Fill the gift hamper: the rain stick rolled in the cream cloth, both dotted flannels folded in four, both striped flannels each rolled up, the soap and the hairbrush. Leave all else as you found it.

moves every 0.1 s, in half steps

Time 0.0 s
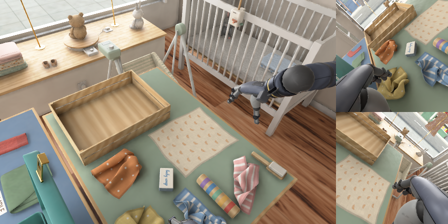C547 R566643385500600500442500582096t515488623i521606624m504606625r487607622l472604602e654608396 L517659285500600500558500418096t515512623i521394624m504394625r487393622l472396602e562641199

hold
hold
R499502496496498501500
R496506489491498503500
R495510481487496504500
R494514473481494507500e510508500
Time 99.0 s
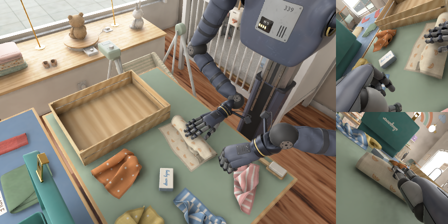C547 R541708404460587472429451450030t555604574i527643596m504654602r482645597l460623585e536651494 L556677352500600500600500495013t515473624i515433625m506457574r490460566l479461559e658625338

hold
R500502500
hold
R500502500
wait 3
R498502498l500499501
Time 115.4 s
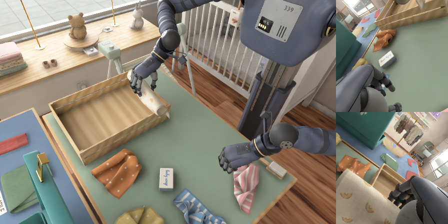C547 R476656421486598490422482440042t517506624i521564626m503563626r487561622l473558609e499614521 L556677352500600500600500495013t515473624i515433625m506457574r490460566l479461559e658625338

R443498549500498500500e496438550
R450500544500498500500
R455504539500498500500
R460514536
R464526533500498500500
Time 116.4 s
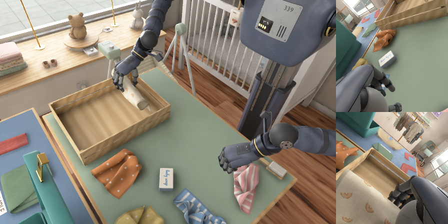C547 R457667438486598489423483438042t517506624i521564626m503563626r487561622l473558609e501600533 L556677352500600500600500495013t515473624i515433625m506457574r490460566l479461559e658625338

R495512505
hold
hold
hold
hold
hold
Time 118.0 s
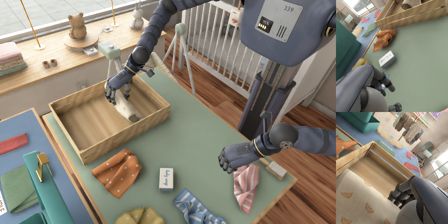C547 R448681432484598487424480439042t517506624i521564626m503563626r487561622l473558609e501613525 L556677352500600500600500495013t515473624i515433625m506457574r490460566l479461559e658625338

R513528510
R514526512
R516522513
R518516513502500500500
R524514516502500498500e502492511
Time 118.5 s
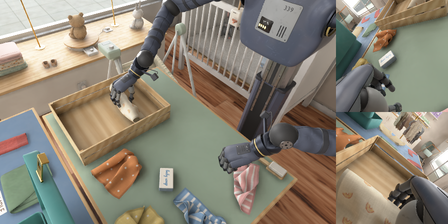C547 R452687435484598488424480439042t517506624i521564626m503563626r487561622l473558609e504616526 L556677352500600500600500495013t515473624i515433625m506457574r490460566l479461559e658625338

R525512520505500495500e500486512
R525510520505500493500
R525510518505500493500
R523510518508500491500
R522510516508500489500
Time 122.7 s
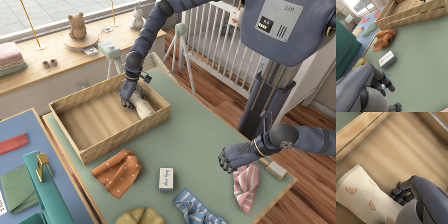C547 R466696446532591526429541443047t516511624i521572626m504574626r487573623l470574612e496613517 L556677352500600500600500495013t515473624i515433625m506457574r490460566l479461559e658625338

Rt499494500i500518499m500514499r500515499l501514498
R498500500t500497500i500516499m500511499l502508498
Ri500514499m500510499
R498502502i500513499m500507500
R498502502i500512499
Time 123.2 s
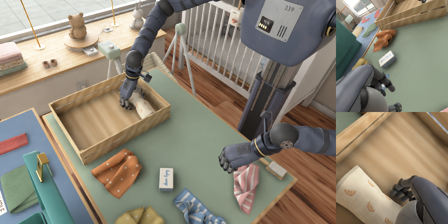C547 R466695446531592525429540442067t515506624i521586625m504589624r487588622l473590609e496612518 L556677352500600500600500495013t515473624i515433625m506457574r490460566l479461559e658625338

hold
Ri500509500
Rm500502501
Ri500508500m500501501
hold
R498504500i500507500m500500501
R496500499500500502500m500499500
R494494499497500504500i500506499
R494486497497500504500m500498500
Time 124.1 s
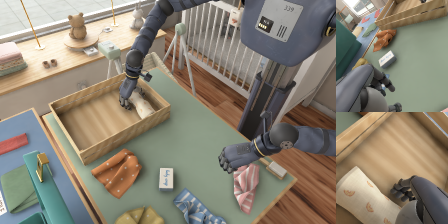C547 R466694446530592525428539442070t515506624i521592626m504589626r487588622l473590609e496612518 L556677352500600500600500495013t515473624i515433625m506457574r490460566l479461559e658625338

R495478495497500506500i500498500
R495472495495500507500i500494501
R495468495495500507500i500494501
R494464497495500507500i500496500
R495460495495500507500
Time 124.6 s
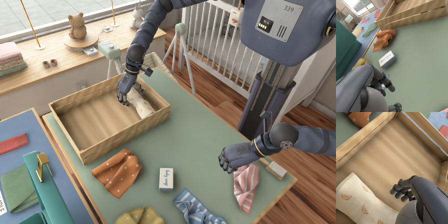C547 R464687444524595520426532440067t515506624i521588626m504588626r487588622l473590609e496609521 L556677352500600500600500495013t515473624i515433625m506457574r490460566l479461559e658625338

R495458493495500507500
R498452489495500507500
R500448488493500505500e494474511
R500446490495500505500
R500448490495500505500
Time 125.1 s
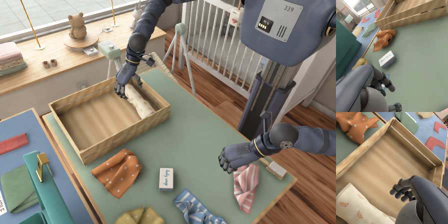C547 R463674441519597515425524439067t515506624i521588625m504588626r487588622l473590609e495603525 L556677352500600500600500495013t515473624i515433625m506457574r490460566l479461559e658625338

R502458490
R501470492497500504500
R499484496
hold
hold
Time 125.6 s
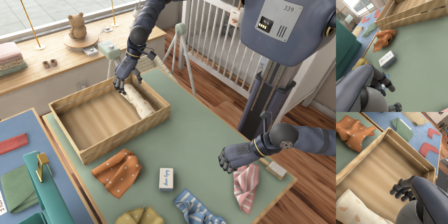C547 R463667440516598513424521439067t515506624i521588625m504588626r487588622l473590609e495601525 L556677352500600500600500495013t515473624i515433625m506457574r490460566l479461559e658625338

hold
R506494499 L488498496500494500500t500509500i499492500
R511488496498498502500 L477494490500488500500
R517480493495496505500 L464492484500482500500i500494500
R524476492495496507500 L453490480500476500500i500498500
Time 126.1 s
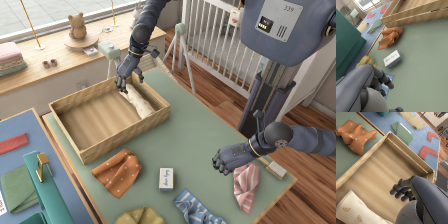C547 R466664439513598512425518437067t515506624i521588625m504588626r487588622l473590609e495600526 L550676350500600501600500505025t515481624i515426625m506457574r490460566l479461559e655627339

R528472490495496507500 L443490476500470500500
R530470489492494509500 L439490474500468500500
R532470489492492509500 L440490472498468500500
R534472489491492507500 L440490472498468500500
R534472491491492507500 L439492474498468500500
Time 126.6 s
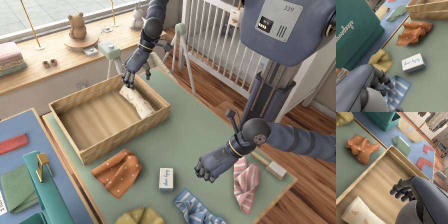C547 R474657436506600505427508432067t515506624i521588625m504588626r487588622l473590609e496596530 L534673342501600501594499534025t515481624i515426625m506457574r490460566l479461559e638635343

R534472491490490509500 L439494474500468502500
R534474491490490509500 L442494472500468502500
R536476492490490509500 L444496472498466500500
R538476492490490509500 L444496472498466500500
R538476492490490509500 L443496474498468500500
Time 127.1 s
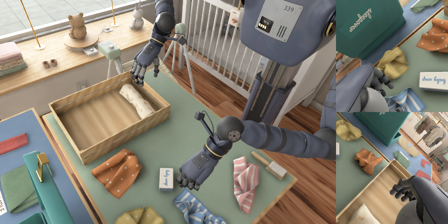C547 R483650433497600496434495425067t515506624i521588625m504588626r487588622l473590609e498592534 L519672335500600501580499561025t515481624i515426625m506457574r490460566l479461559e620638348

R538478492491490507500 L446496473500468500500
R537480494489488506500 L446498473500468500500
R537480494489488508500 L446500473498468502500
R539480494489488508500 L448500473498468502500
R537482494489488508500 L448502473498466500500
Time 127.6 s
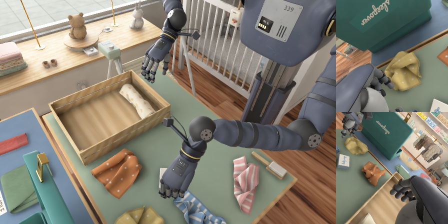C547 R493644431491599486443483420067t515506624i521588625m504588626r487588622l473590609e500588537 L504672328500600500558500581025t515481624i515425625m506457574r490460566l479461559e601635354

R529490495491490505500 L452502474500468500500
R514496498496494501500 L470502485
L491500494498494502500
hold
hold
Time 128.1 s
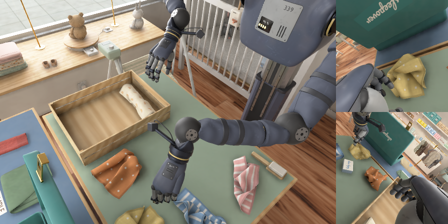C547 R496643431490598483446480418067t515506624i521588625m504588626r487588622l473590609e500587538 L499672325500600500548500588025t515481624i515425625m506457574r490460566l479461559e592631357

hold
hold
R498504500 L500506500
R500516500e498516498 L500516500e499512494
R502532498e498532500 L500532500e499530494
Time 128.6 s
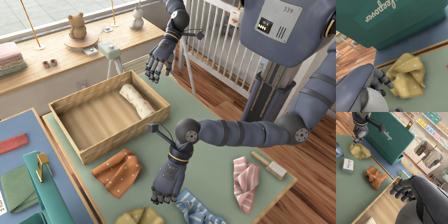C547 R495646431490598483446480418067t515506624i521588625m504588626r487588622l473590609e500588538 L499675325500600500548500588025t515481624i515425625m506457574r490460566l479461559e592632356

R502544498e498544500 L500544500e498542498
R500554500e500548498 L500552500e500544502
R500550502e500546500 L500548500e500542502
R500544500e500542500 L500544500e500542502
R500536500e500540500 L500538500e498540500
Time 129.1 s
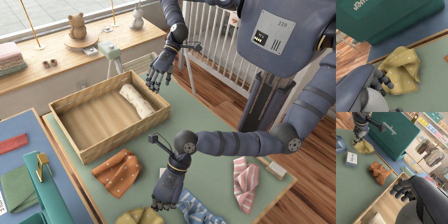C547 R495658431490598482446480418067t515506624i521588625m504588626r487588622l473590609e500600538 L499688325500600500548500588025t515481624i515425625m506457574r490460566l479461559e592644356

R500538500e500542500 L502540500e500540500
R500540500e500540500 L500538500e500540500
R500536500e498538500 L500536500e498540498
R500526500e498532502 L500526500e499538496
hold
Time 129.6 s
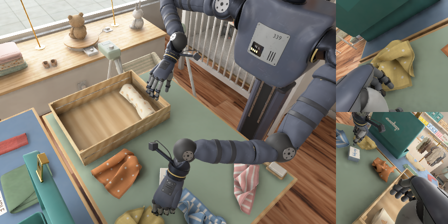C547 R495667431490598483446480418067t515506624i521588625m504588626r487588622l473590609e500610538 L499696325500600500548500588025t515481624i515425625m506457574r490460566l479461559e592654356

hold
hold
hold
hold
L494500499500496500500
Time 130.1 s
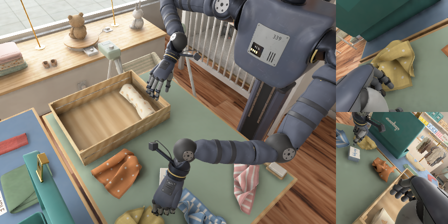C547 R495667431490598483446480418067t515506624i521588625m504588626r487588622l473590609e500610538 L499696325500600500548500588025t515481624i515425625m506457574r490460566l479461559e592655356

L488500496500492500500
L481498491500488500500
L478500488500484500500
L473498490500482500500
L473498490500482500500
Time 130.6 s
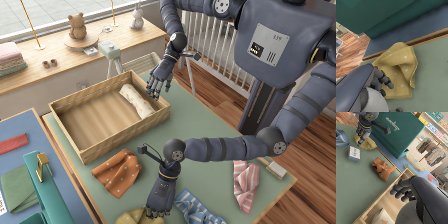C547 R495667431490598483446480418067t515506624i521588625m504588626r487588622l473590609e500610538 L494696323500600500538500593025t515481624i515425625m506457574r490460566l479461559e584650358

L476500488500484500500
L478502486500486500500e463462506
L482508489500488500500e465462502
L486512490500490500500e471468505
L491516492500494500500e479478507
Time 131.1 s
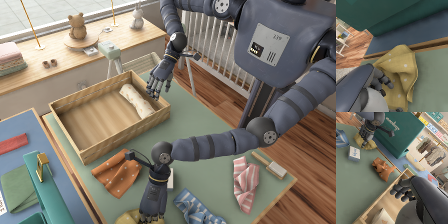C547 R495667431490598483446480418067t515506624i521588625m504588626r487588622l473590609e500610538 L488698319500600500525500597025t515481624i515425625m506457574r490460566l479461559e574641360

L495512495500496500500e485484504
L496506497
hold
hold
hold
L502504500
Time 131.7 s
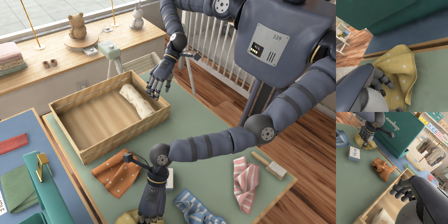C547 R495667431490598483446480418067t515506624i521588625m504588626r487588622l473590609e500610538 L488699319500600500524500597025t515481624i515425625m506457574r490460566l479461559e572639361

L502508500
L500510500
L500510500
L502512500
hold
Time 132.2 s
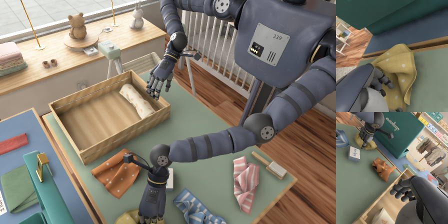C547 R496667431490598482446480418067t515506624i521588625m504588626r487588622l473590609e500610538 L488700319500600500524500597026t514482624i515426625m506457574r490460566l479461559e572638362

L502514500t501499500
hold
hold
Lt502499500
Li501499500
Li501499501
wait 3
Lt500495500i500506500
hold
L502512500i500506500
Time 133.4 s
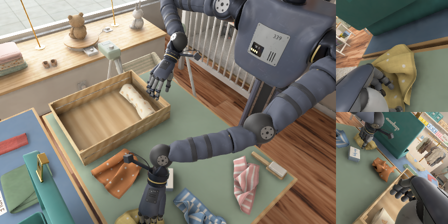C547 R496667431490598482446480418067t515506624i521588625m504588626r487588622l473590609e500610538 L487700319500600499524501597021t515478624i515427626m506457574r490460566l479461559e572638362

Lt500496500i500507499
Lt500496500i500508499
hold
L502514500t501496500i501505500
Lt500496500i500504500
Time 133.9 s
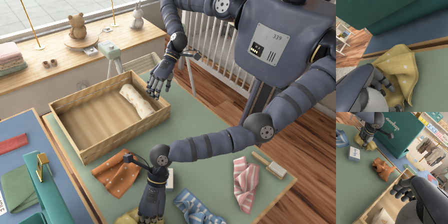C547 R496667431490598482446480418067t515506624i521588625m504588626r487588622l473590609e500610538 L487700319500600500524500597015t514475624i515435625m506457574r490460566l479461559e571638362

L502512500i501504500
Lt501495500i501505500
Lt501495500i501505500
Lt500495500i500505500
L504514501t500495500i500506500
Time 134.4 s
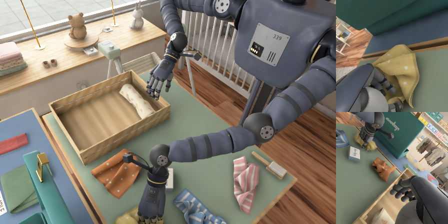C547 R496667431490598482446480418067t515506624i521588625m504588626r487588622l473590609e500610538 L487700319500600500524500597007t515470624i516439626m506457574r490460566l479461559e571638362

Lt500495500i500506500
Lt500495500i501507500
Lt500495500i501508499
L504514503t500495500i501509498
Lt500495500i501509498
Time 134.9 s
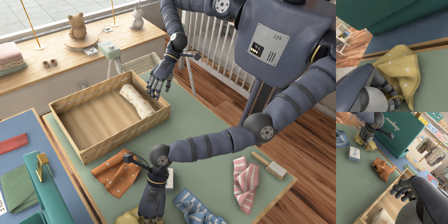C547 R496667431490598482446480418067t515506624i521588625m504588626r487588622l473590609e500610538 L487700319500600499524501597000t515463625i516447626m506457574r490460566l479461559e571638362

Lt500494500
Lt501497499i501504499
Lt501491497i502509497m500500499r500500499l500500499
Lt502487495i503514495m500500497r500500497l500500497
Lt501486495i502515494
Lm500500497r500500497l501500497
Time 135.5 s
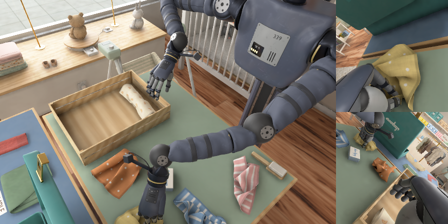C547 R496667431490598482446480418067t515506624i521588625m504588626r487588622l473590609e500610538 L487700319500600500524500597000t515462625i517448626m506457572r490460564l479460557e571638362

Lm500500497r500500497
Lm500500497r500500497l501499498
Lm500500497r500500497l500500498
Lm500500497r500500497l500500498
L504514499m500500497l500500498
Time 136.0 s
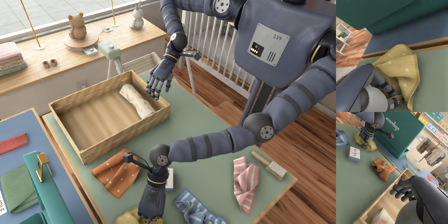C547 R496667431490598482446480418067t515506624i521588625m504588626r487588622l473590609e500610538 L487700319500600500524500597000t514462625i516448626m506456567r490460559l479460553e571638362

Lm500500497r500499498l500499498
hold
Lm500499498r500499499l500499499
Lr500499499l500499499
Lm500499499
Lr499499499
Lr499499499
Lr499499499
Lr500498499
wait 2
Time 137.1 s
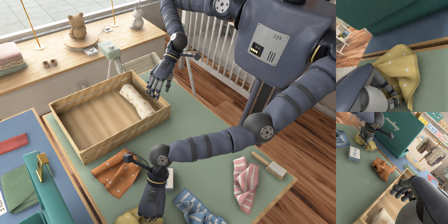C547 R496667431490598482446480418067t515506624i521588625m504588626r487588622l473590609e500610538 L487700319500600500524500597000t514462625i516448626m506455563r490457556l478458551e571638362

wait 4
L502504500t502482493i503519492
L504502501t503481493i504520492
L504496501e508502489
L504486503e509500485
L504476503e509498483
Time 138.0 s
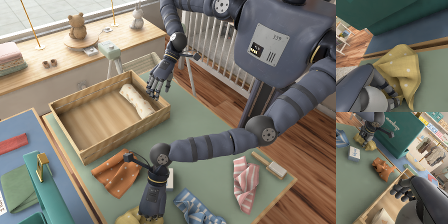C547 R495667431490598483446480418067t515506624i521588625m504588626r487588622l473590609e500610538 L488698319500600500524500597000t514462625i517449626m506455563r490457556l478458551e573639360

L501472504e509496483
L502474502e507494485
L502478502e504494487
L502482502e504494488
L500486502e502494490
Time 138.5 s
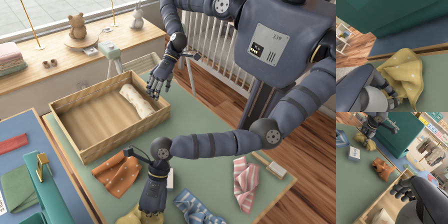C547 R495667431490598483446480418067t515506624i521588625m504588626r487588622l473590609e500610538 L488693320500600500524500597000t514462625i517449626m506455563r490457556l478458551e575638356

Le501496494
hold
hold
hold
R500496500 L502496500
R500488500e500488500 L502488500e500488500
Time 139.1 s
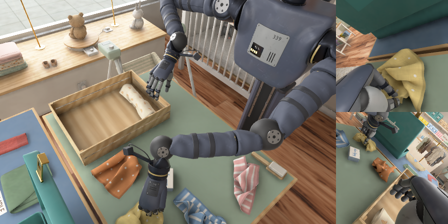C547 R495667431490598483446480418067t515506624i521588625m504588626r487588622l473590609e500610538 L488691320500600500524500597000t514462625i517449626m506455563r490457556l478458551e575637355

R502474500e500474500 L500476500e500472502
R502462500e500462500 L500462500e498460502
R502452500e500456500 L500452500e500456498
R500448500e500454500 L500448500e500456498
R500452500e500454500 L500450500e500458498
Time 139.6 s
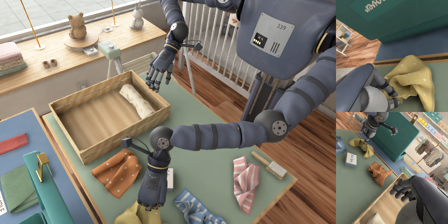C547 R495655431490598482446480418067t515506624i521588625m504588626r487588622l473590609e500600538 L488680320500600500524500597000t514462625i517449626m506455563r490457556l478458551e575627355

R500460500e500458500 L502458500e500460500
R500458500e500458500 L502458498e500458500
R500456500e500458500 L500458500e500456500
R502460500e500460500 L500460500e500458500
R502462500e500460500 L502462500e500460500
